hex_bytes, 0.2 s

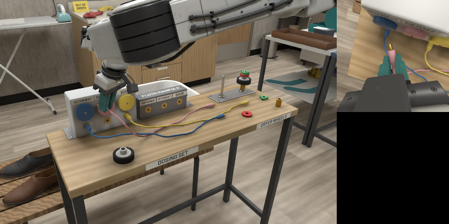R -195 399 791, -30 94 18, 52 0 86, 14. Camera 1342, 0 47 88, 100 -1 0

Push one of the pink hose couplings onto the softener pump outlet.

7778AA9C271C7F9A73FFF
